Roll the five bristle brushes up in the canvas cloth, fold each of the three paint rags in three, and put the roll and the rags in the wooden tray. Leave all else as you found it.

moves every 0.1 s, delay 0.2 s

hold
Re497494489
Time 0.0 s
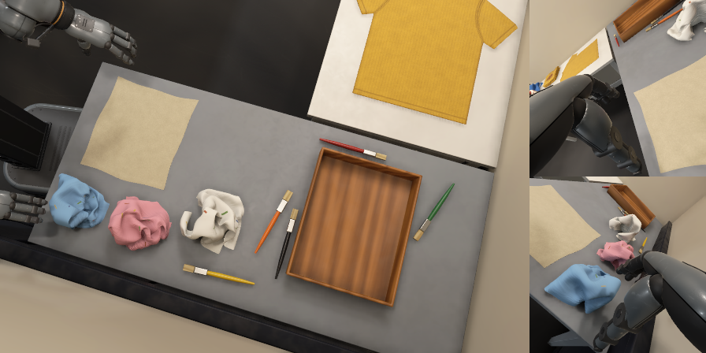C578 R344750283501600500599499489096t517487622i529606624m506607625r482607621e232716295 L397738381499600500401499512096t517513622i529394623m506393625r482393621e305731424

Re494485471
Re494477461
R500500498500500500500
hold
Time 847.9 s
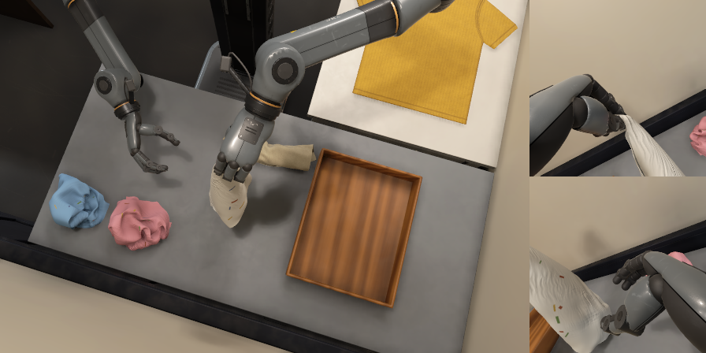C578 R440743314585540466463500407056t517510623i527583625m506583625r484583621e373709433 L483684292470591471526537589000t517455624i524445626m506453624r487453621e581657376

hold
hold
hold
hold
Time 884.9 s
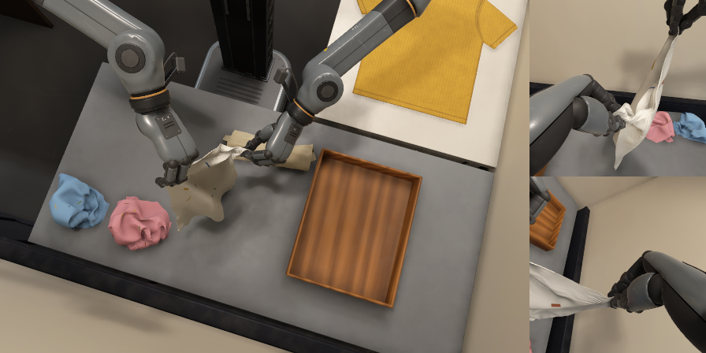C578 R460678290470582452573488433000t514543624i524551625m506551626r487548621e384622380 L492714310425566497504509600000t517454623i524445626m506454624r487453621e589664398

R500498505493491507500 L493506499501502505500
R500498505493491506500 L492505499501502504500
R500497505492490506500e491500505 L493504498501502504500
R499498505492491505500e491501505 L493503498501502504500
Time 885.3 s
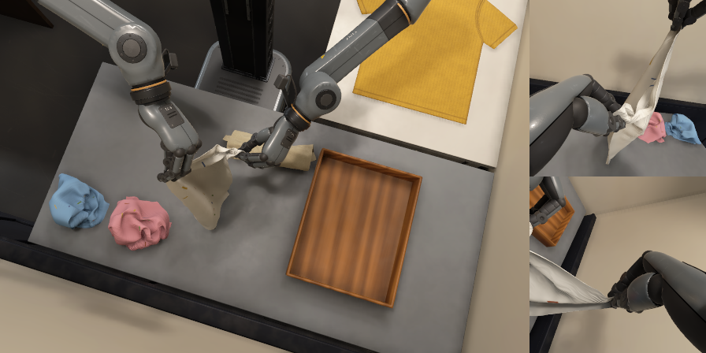C578 R460677291469575442582491444000t514543624i524551625m506551626r487548621e382621382 L489717309421561500506508599000t517453623i524445626m506454624r487453621e588669397

R500498505492491505500 L493504498502502504500
R500498504492490505500 L492504498502502504500
R500498505492490504500 L492504497501502504500
R499498504492491504500 L493504497501502504500
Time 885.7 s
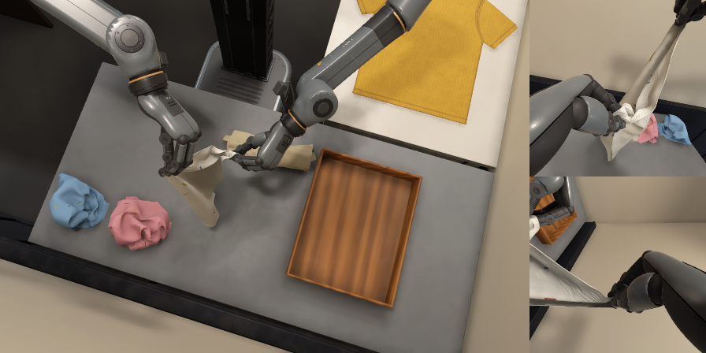C578 R460675293473563427591492459000t514543624i524551625m506551626r487548621e378622383 L485719309417555504509506599000t517453623i524445626m506454624r487453621e586671394

R499498504492491505500 L492503498501502504500
R499498505492490505500 L493503498502502504500
R499498505491490504500 L493503498502502504500
R499499504491491503500 L492503497501501504500
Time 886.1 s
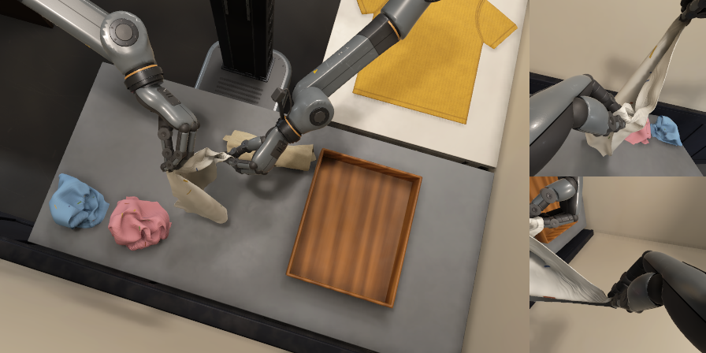C578 R460674294481552417596494474000t514543624i524551625m506551626r487548621e373626385 L481720308414550508512505599000t517453623i524445626m506454624r487453621e584674391

R499498504491491502500 L491502497501501504500
R499498504491490502500 L492502497502502504500
R499498503491490501500 L492500497502502504500
R499499503491490501500 L491501497502502503500
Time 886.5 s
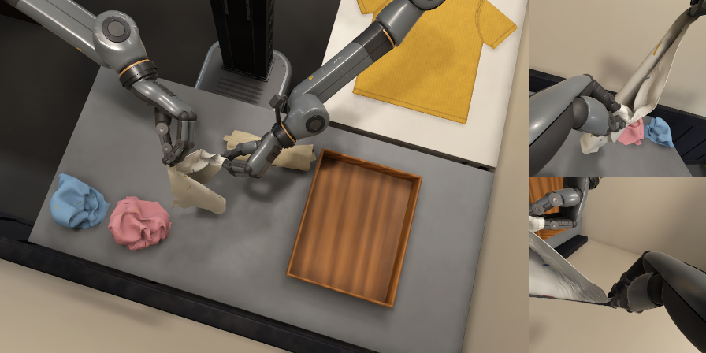C578 R461672296492539408599495489000t514543624i524551625m506551626r487548621e367633388 L478721306411544511514504599000t517453623i524445626m506454624r487453621e582677388

R498499504491490501500 L491501497502502504500
R499499504491490501500 L491500496501501504500
R499499504491490501500 L492501497501501504500
R499499504491490501500 L492501498502502504500
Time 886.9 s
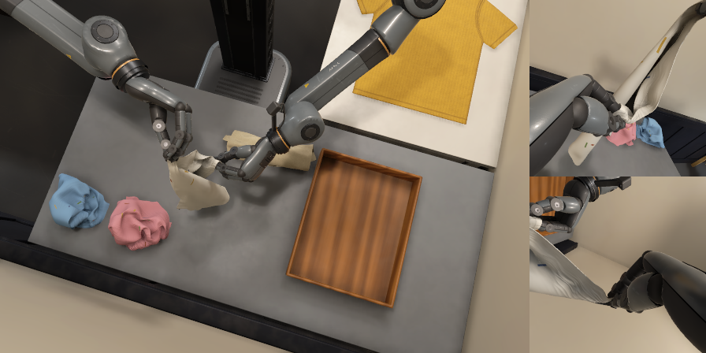C578 R461671298506526404600496505000t514543624i524551625m506551626r487548621e362645391 L474721305409538515517502599000t517453623i524445626m506455624r487453621e580678384

R499499503491491501500 L493500497502502503500
R499499502492493500500 L493500497501501503500
R500499502495495500500 L495501498
R500499501497496500500 L497501499501501502500
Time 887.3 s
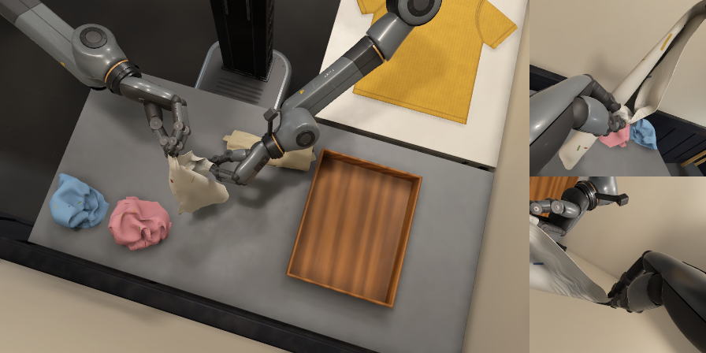C578 R461670299519513403598499519000t514543624i524551625m506551626r487548621e360660396 L470721304407533518519500598000t517453623i524445626m506455624r487453621e578679381

R500499501498498500500
L500500500500500500500
hold
hold
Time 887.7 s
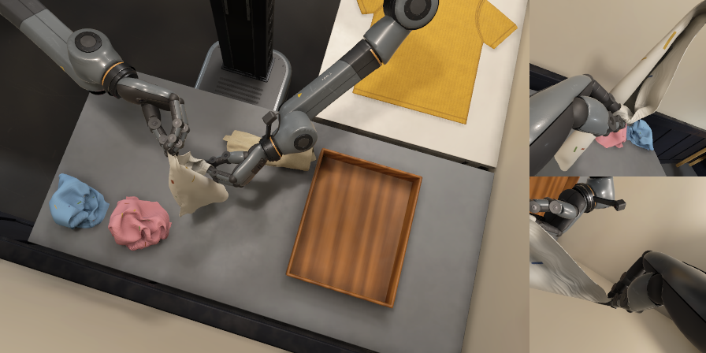C578 R460669299523509403597500523000t514543624i524551625m506551626r487548621e360668398 L469722303407531519520500598000t517453623i524445626m506455624r487453621e576680379

hold
hold
hold
hold
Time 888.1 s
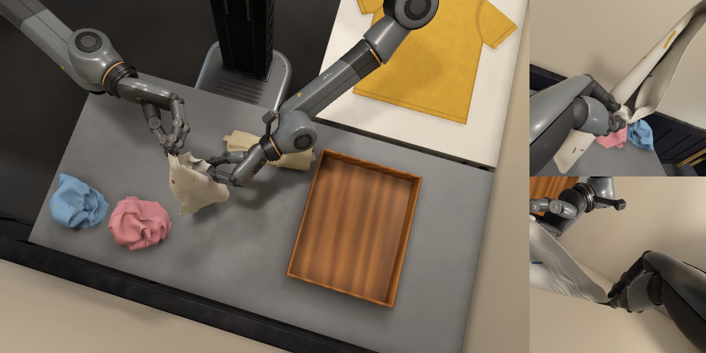C578 R461669299523509403597500523000t514543624i524551625m506551626r487548621e360668398 L469722303407531519520500598000t517453623i524445626m506455624r487453621e576680379

hold
hold
hold
hold
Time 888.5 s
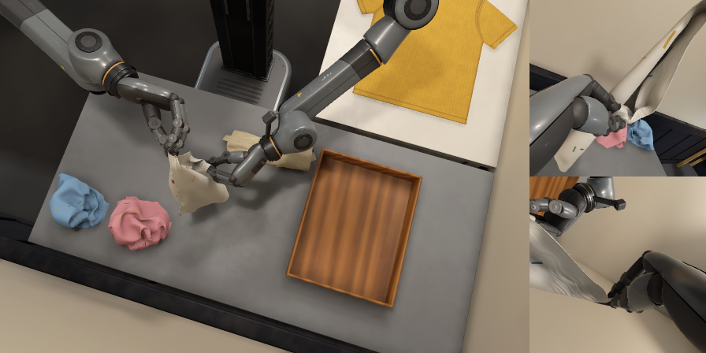C578 R461669299523509403597500523000t514543624i524551625m506551626r487548621e360668398 L469722303407531519520500598000t517453623i524445626m506455624r487453621e576680379

hold
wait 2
Lt503481491i499515494m500502498r500497500
Lt501500498i500501498m500488502r499492500
Lt500519501i501487499m500479502r498482501
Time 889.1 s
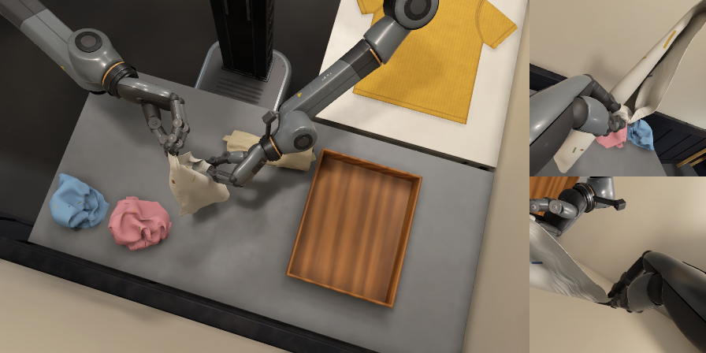C578 R461669299523509403597500523000t514543624i524551625m506551626r487548621e360668398 L469722303407531519520500598000t517453623i524445626m506454624r487453621e576680379

Lt500525501i501484500m500477503r498479501
Lt500528501i502482499m500486500r499486500
Lt500514500i501491500m500491499r499491499
Lt500505500i500497500m500495499
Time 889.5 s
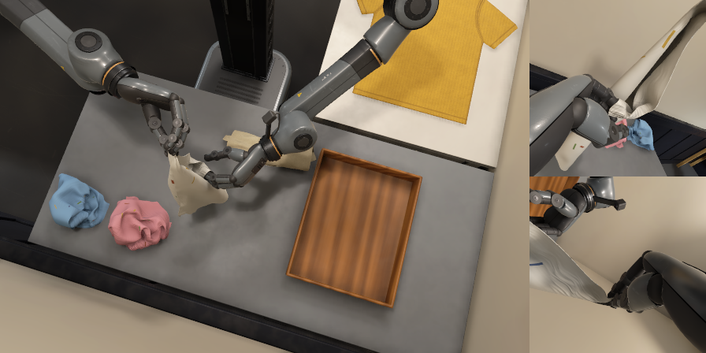C578 R461669299523509403597500523000t514543624i524551625m506551626r487548621e360668398 L469722303407531519520500598022t517471624i525432625m506434626r486433622e576680379

Lt500499500i500501500r500497500
hold
hold
hold
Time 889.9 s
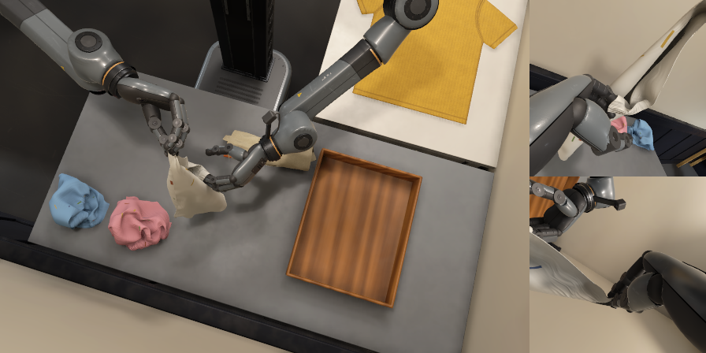C578 R461669299523509403597500523000t514543624i524551625m506551626r487548621e360668398 L469722303407531519520500598037t517480624i526427625m506427625r485427621e576680379

hold
hold
hold
hold
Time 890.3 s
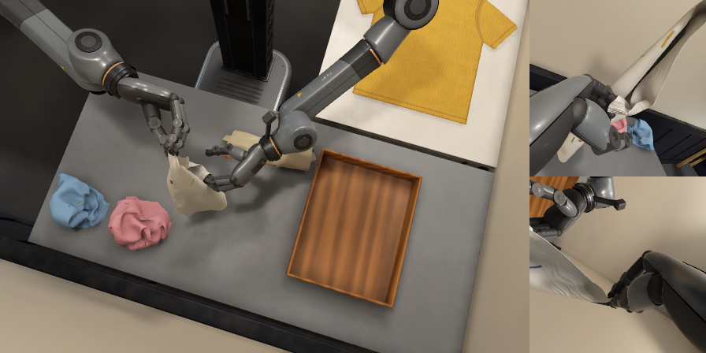C578 R461669299523509403597500523000t514543624i524551625m506551626r487548621e360668398 L469722303407531519520500598036t517479624i526427625m506427625r485427621e576680379

hold
L501499500
L503500500
L506500500
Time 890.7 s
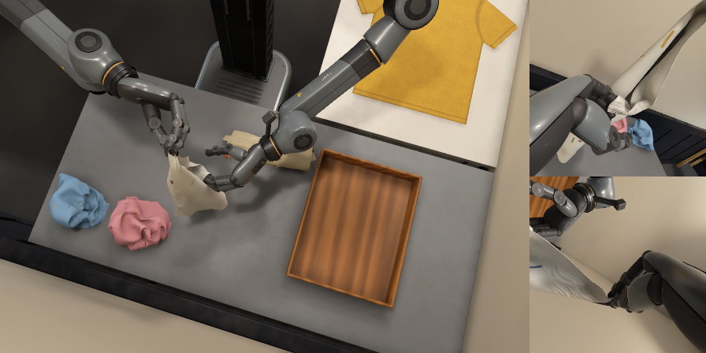C578 R461669299523509403597500523000t514543624i524551625m506551626r487548621e360668398 L469722303407531519520500598036t517479624i526427625m506427625r485427621e576680379

L510501500
L513501499
L515501499
L515501499
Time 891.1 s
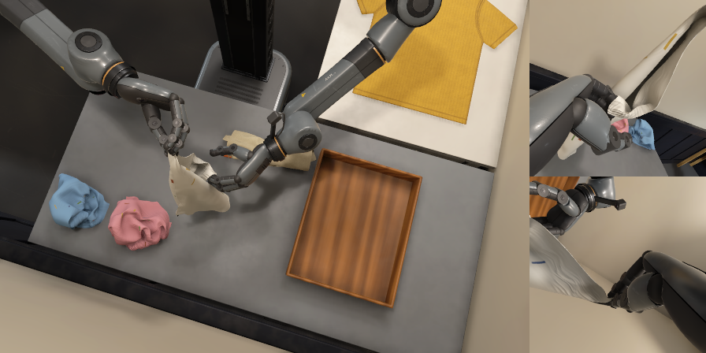C578 R460669299523509403597500523000t514543624i524551625m506551626r487548621e360668398 L472722303407531519520500598036t517479624i526427625m506427625r485427621e577679380

L515501499
L515501500
L514502500e504497505
L512501500
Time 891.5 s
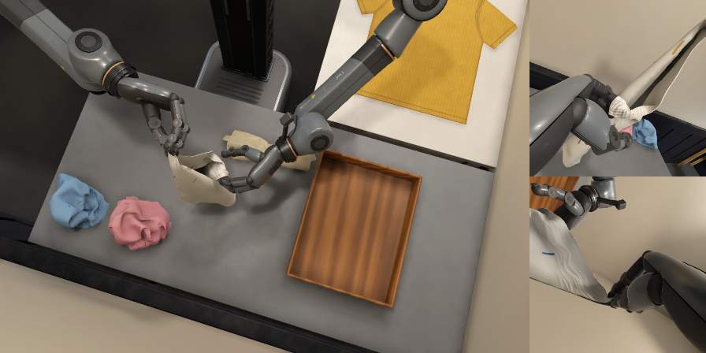C578 R461669299523509403597500523000t514543624i524551625m506551626r487548621e360668398 L478722303407531519520500598036t517479624i526427625m506427625r485427621e580676381

L509501500
L505501499
hold
hold
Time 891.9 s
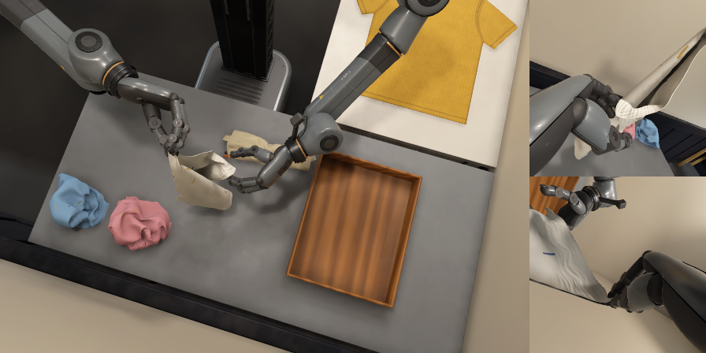C578 R461669299523509403597500523000t514543624i524551625m506551626r487548621e360668398 L484723303407531519520500598036t517479624i526427625m506427625r485427621e581674383

hold
hold
hold
hold
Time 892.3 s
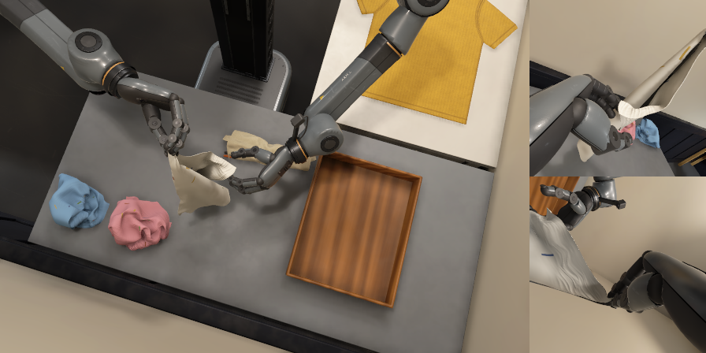C578 R461669299523509403597500523000t514543624i524551625m506551626r487548621e360668398 L484723302407531519520500598036t517479624i526427625m506427625r485427621e581674383

hold
hold
hold
hold
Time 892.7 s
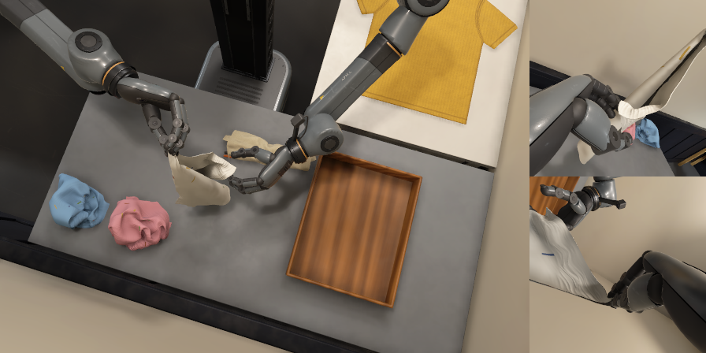C578 R461669299523509403597500523000t514543624i524551625m506551626r487548621e360668398 L484723302407531519520500598036t517479624i526427625m506427625r485427621e581674383

hold
hold
hold
hold
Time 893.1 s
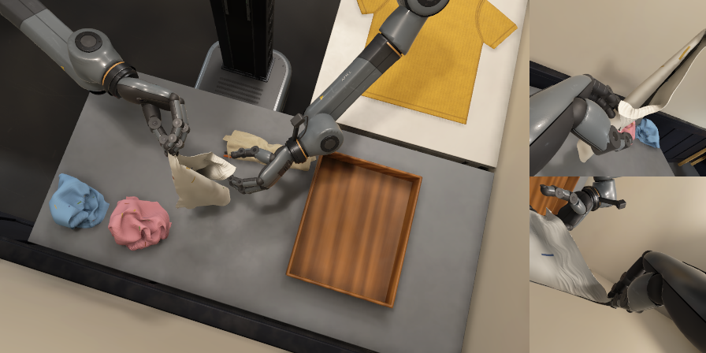C578 R461669299523509403597500523000t514543624i524551625m506551626r487548621e360668398 L484723302407531519520500598036t517479624i526427625m506427625r485427621e581674383

hold
hold
hold
hold
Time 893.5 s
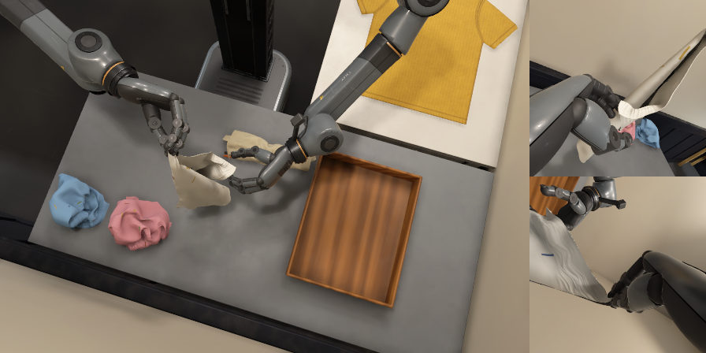C578 R461669299523509403597500523000t514543624i524551625m506551626r487548621e360668398 L484723302407531519520500598036t517479624i526427625m506427625r485427621e581674383

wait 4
L503500500
L506502499
L509503497
L512504495
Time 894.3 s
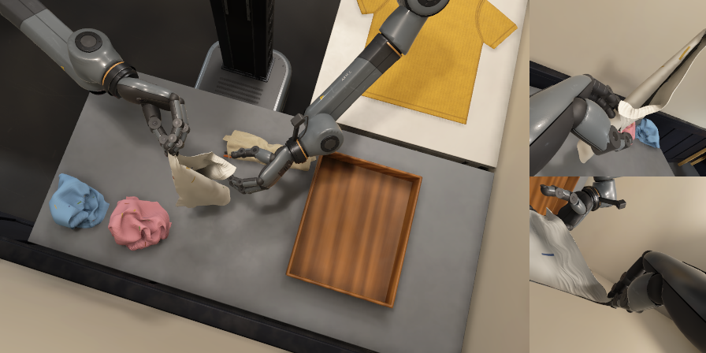C578 R461669299523509403597500523000t514543624i524551625m506551626r487548621e360668398 L484723302407531519520500598036t517479624i526427625m506427625r485427621e581674383

L514504495
L513504495
L510503496
L506502498
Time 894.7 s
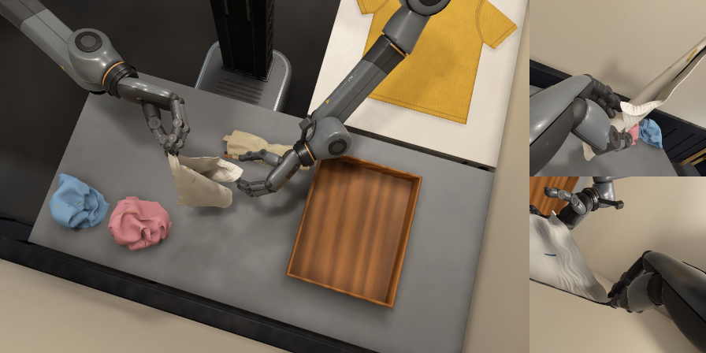C578 R461669299523509403597500523000t514543624i524551625m506551626r487548621e360668398 L489725301407531519520500598036t517479624i526427625m506427625r485427621e581673382

L503501499
hold
hold
hold
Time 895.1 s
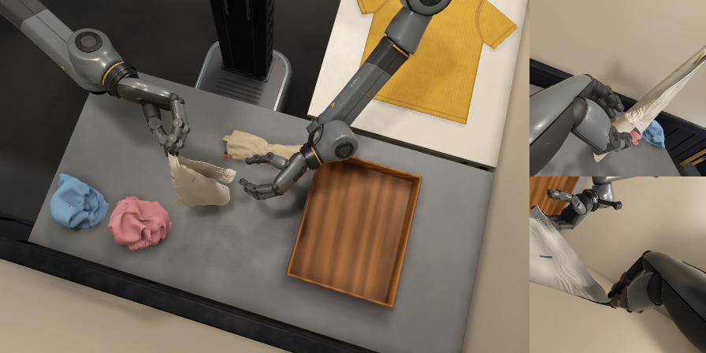C578 R461669299523509403597500523000t514543624i524551625m506551626r487548621e360668398 L492726300407531519520500598036t517479624i526427625m506427625r485427621e581672382

hold
hold
hold
hold
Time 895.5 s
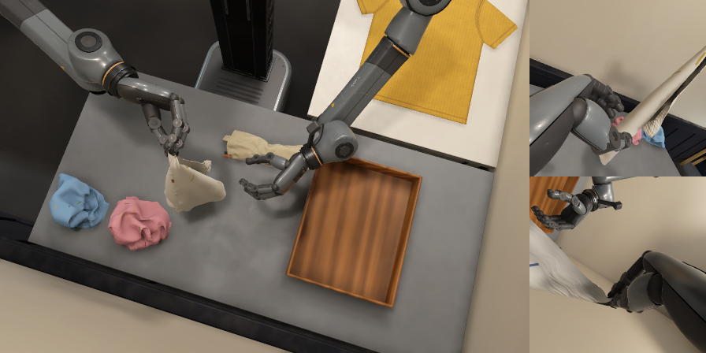C578 R461669299523509403597500523000t514543624i524551625m506551626r487548621e360668398 L492726299407531519520500598036t517479624i526427625m506427625r485427621e581672382

hold
hold
hold
hold
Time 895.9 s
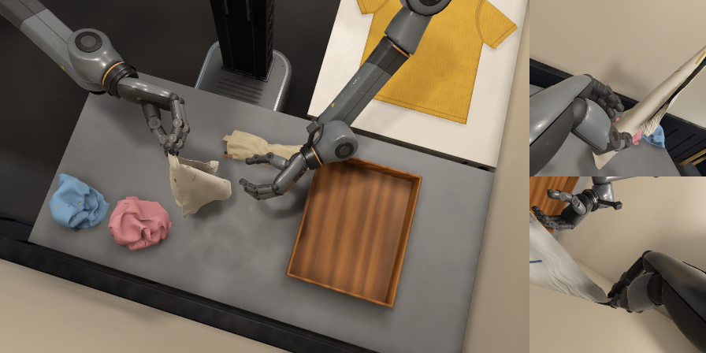C578 R461669299523509403597500523000t514543624i524551625m506551626r487548621e360668398 L492726299407531519520500598036t517479624i526427625m506427625r485427621e581672382

hold
hold
hold
hold
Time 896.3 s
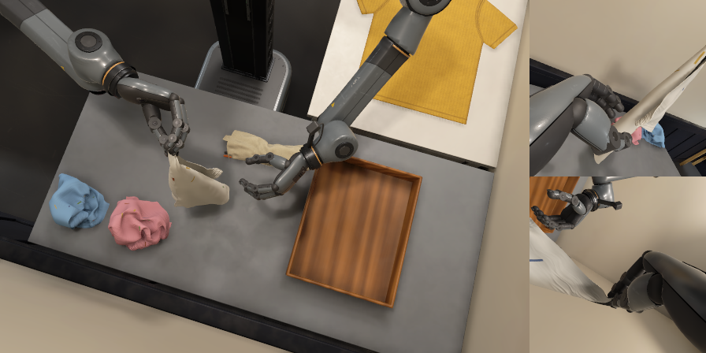C578 R461669299523509403597500523000t514543624i524551625m506551626r487548621e360668398 L492726299407531519520500598036t517479624i526427625m506427625r485427621e581672382

hold
hold
hold
hold
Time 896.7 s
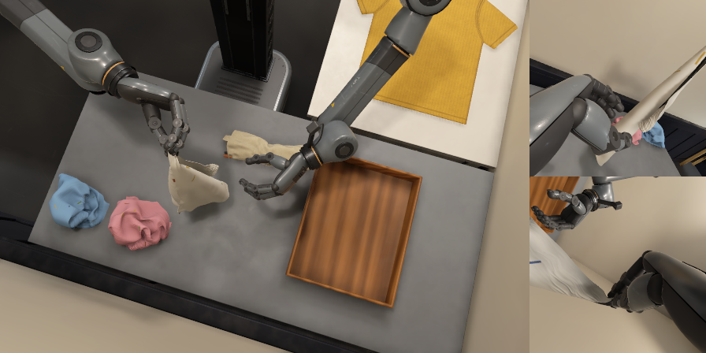C578 R461669299523509403597500523000t514543624i524551625m506551626r487548621e360668398 L492726299407531519520500598036t517479624i526427625m506427625r485427621e581672382

hold
hold
hold
hold
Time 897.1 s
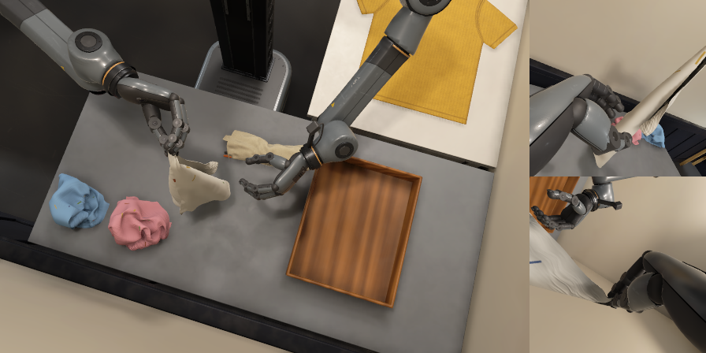C578 R461669299523509403597500523000t514543624i524551625m506551626r487548621e360668398 L492726299407531519520500598036t517479624i526427625m506427625r485427621e581672382

hold
hold
Le500491494
Le500483490
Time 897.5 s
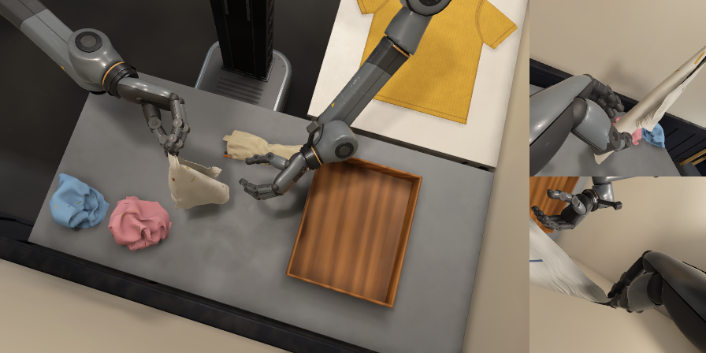C578 R461669299523509403597500523000t514543624i524551625m506551626r487548621e360668398 L492726299407531519520500598036t517479624i526427625m506427625r485427621e581672382

Le499482489
Le499484491
Le498484490
L501500500t499498500i500502500m500502500r500502500e498485491
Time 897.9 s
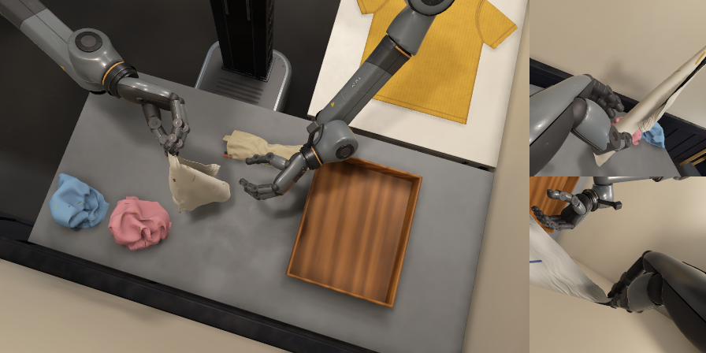C578 R461669299523509403597500523000t514543624i524551625m506551626r487548621e360668398 L492726299407531519520500598036t517479624i526427625m506427625r485427621e581667379

L501500501500498500500t500495500m500501500e500490497
L500500503500496500500t500498500m500501500
L499499505500494500500
L498499506500492501500
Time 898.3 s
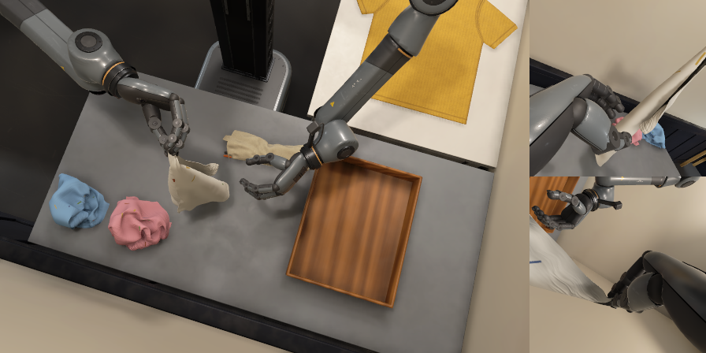C578 R461669299523509403597500523000t514543624i524551625m506551626r487548621e360668398 L492726299407531519520500598034t517478624i526428625m506428625r485428621e581661375

L498499508500490501500t500501500
L497500509500489500500
L497500509500489500500
L498499508499489501500
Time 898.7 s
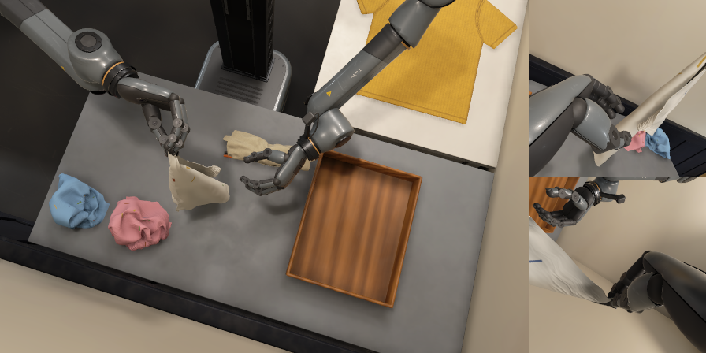C578 R461669299523509403597500523000t514543624i524551625m506551626r487548621e360668398 L492726301405530507507500600032t517477624i526429625m506428625r485429621e583663381

L497498509499489501500
L496498509500488501500
L497499508500488500500
L498500508500488500500
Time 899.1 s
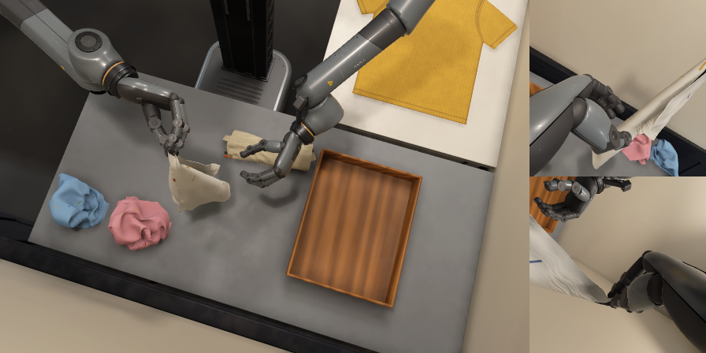C578 R461669299523509403597500523000t514543624i524551625m506551626r487548621e360668398 L491726304405529492492500600032t517477624i526429625m506429625r485429621e586669391

L497500508500488500500
L496500508500487501500
L494500507500488501500
L492500505500488500500
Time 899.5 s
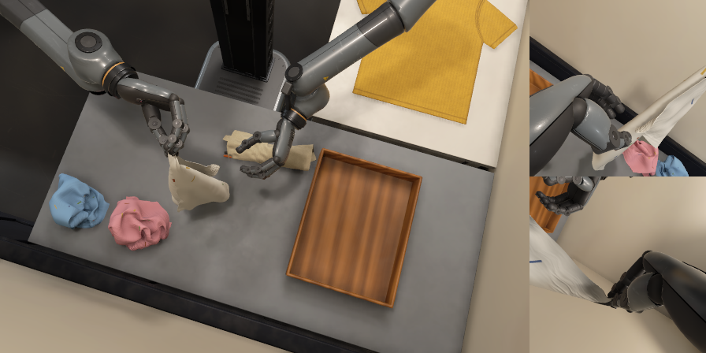C578 R460669299523509403597500523000t514543624i524551625m506551626r487548621e360668398 L490725308408528472471501596032t517477624i526429625m506429625r485429621e586664388

L490500503500488500500
L489500502500488501500
L488501502500488501500
L488501503500487500500
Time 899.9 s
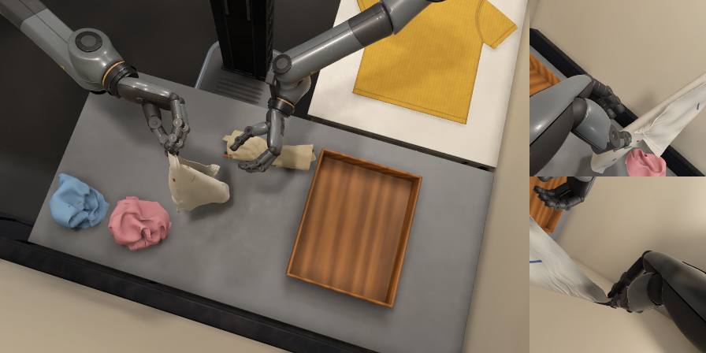C578 R461669299523509403597500523000t514543624i524551625m506551626r487548621e360668398 L487725309415528455454500589032t517477624i526429625m506429625r485429621e584670387

L488500502499487500500
L488500502499488501500
L489500501499489501500
L491500501500490500500
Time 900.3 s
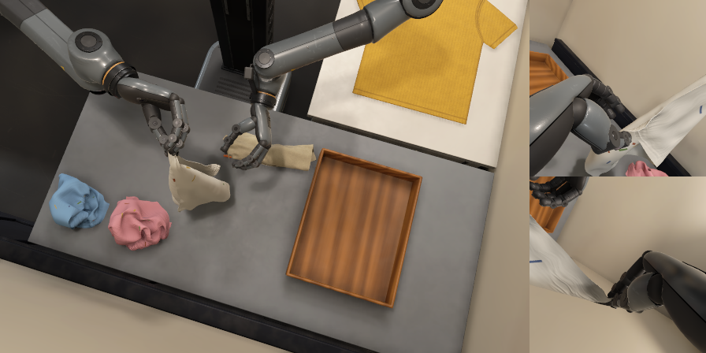C578 R461669299523509403597500523000t514543624i524551625m506551626r487548621e360668398 L482725310425527440437500578032t517477624i526429625m506429625r485429621e579682386

L493500501500493500500
L495500501500495500500
hold
L499500500
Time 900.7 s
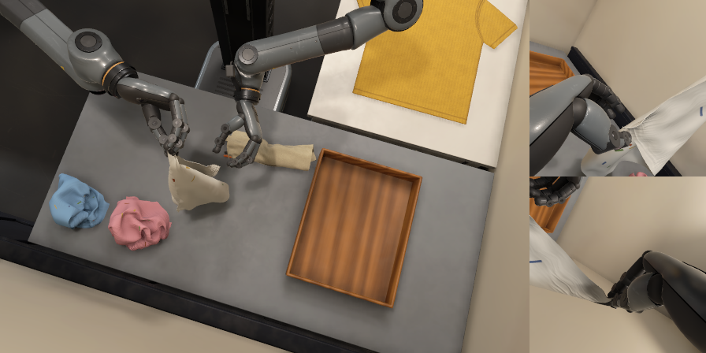C578 R460669299523509403597500523000t514543624i524551625m506551626r487548621e360668398 L478725310434526429427500568032t517477624i526429625m506429625r485429621e572692386

hold
hold
L498500498
L495501496
L493501493
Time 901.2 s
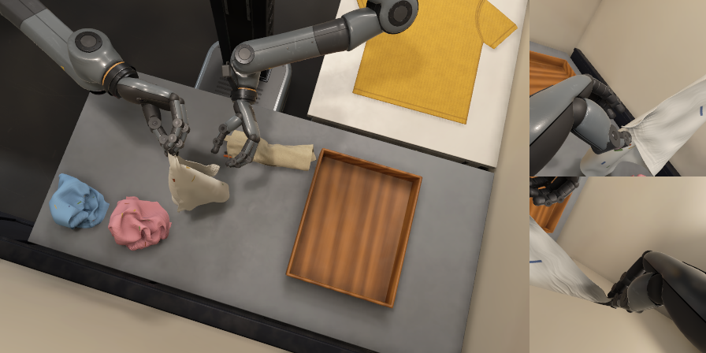C578 R461669299523509403597500523000t514543624i524551625m506551626r487548621e360668398 L478726310436526428425500566032t517477624i526429625m506429625r485429621e571693386

L491502491
L490502489
L490502489
L492502492
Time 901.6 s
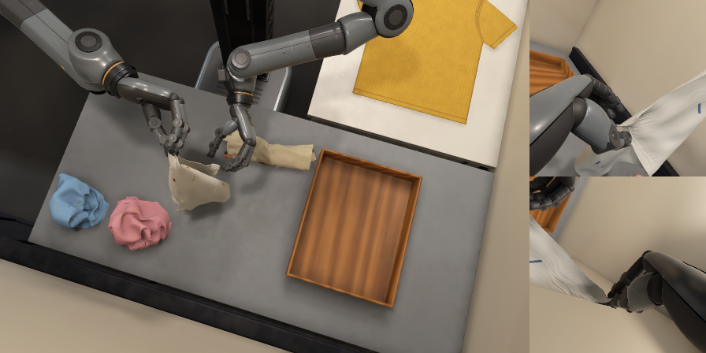C578 R461669299523509403597500523000t514543624i524551625m506551626r487548621e360668398 L475726307436526428425500566032t517477624i526429625m506429625r485429621e568695384

L495501495
L498500498
hold
hold
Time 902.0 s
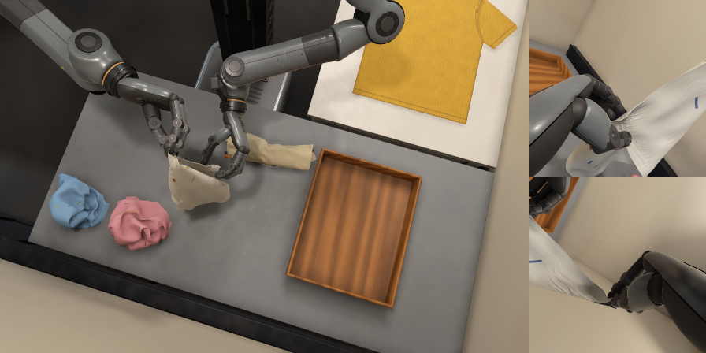C578 R460669299523509403597500523000t514543624i524551625m506551626r487548621e360668398 L471727303436526428425500566032t517477624i526429625m506429625r485429621e565697382

Lt500497500i500503500m500503500r500503500
Lt500495500i500505500m500505500r500505500
Lt500495500m500505500r500505500
Lt500495500i500505500m500505500r500505500
Lt500496500i500505500m500505500r500505500
